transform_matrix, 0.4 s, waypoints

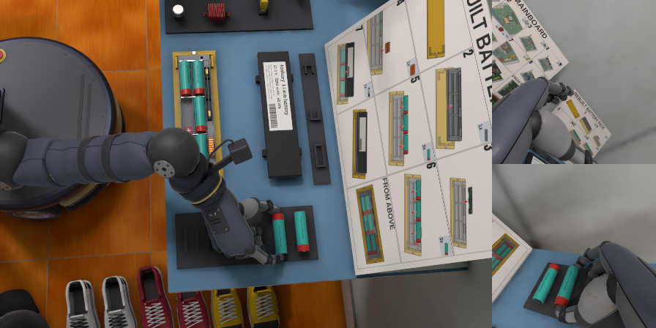R 641 -429 17, 71 3 -70, 4 -100 0, 40, tips 16 9 125, 16 84 126, 7 44 66, -10 40 58, -21 40 53. L 503 59 348, 46 -89 7, -89 -45 3, 96, tips 15 12 123, 21 -106 124, 4 -106 125, -13 -107 122, -28 -104 102. Base. Camera 538 -544 808, 7 28 -96, 100 -3 7
right matrix: 0.704 0.044 0.709 0.641 0.032 -0.999 0.031 -0.429 0.710 0.001 -0.705 0.017; gripper: 0.040; thumb: 0.016 0.009 0.125; index: 0.016 0.084 0.126; middle: 0.007 0.044 0.066; ring: -0.010 0.040 0.058; little: -0.021 0.040 0.053
left matrix: -0.006 -0.890 0.456 0.503 0.070 -0.455 -0.888 0.059 0.997 0.027 0.065 0.348; gripper: 0.096; thumb: 0.015 0.012 0.123; index: 0.021 -0.106 0.124; middle: 0.004 -0.106 0.125; ring: -0.013 -0.107 0.122; little: -0.028 -0.104 0.102
base: 0.000 0.000 0.000

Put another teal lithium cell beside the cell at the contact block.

right matrix: 0.723 0.176 0.667 0.633 0.233 -0.972 0.004 -0.422 0.650 0.152 -0.745 0.055; gripper: 0.025; thumb: 0.016 0.024 0.124; index: 0.016 0.071 0.125; middle: 0.007 0.045 0.063; ring: -0.010 0.041 0.056; little: -0.021 0.041 0.052
left matrix: -0.006 -0.890 0.456 0.503 0.070 -0.455 -0.888 0.059 0.998 0.027 0.065 0.348
